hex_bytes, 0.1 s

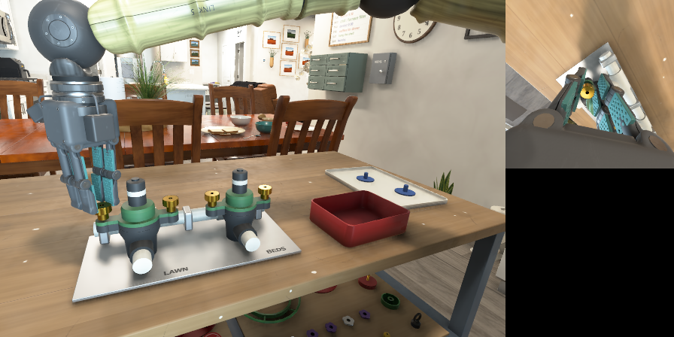R -242 187 411, 0 100 0, 49 0 87, 23. Camera 1105, 1 31 95, 100 -4 0

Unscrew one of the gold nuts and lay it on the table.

7FD7DD8007F8812575D3C
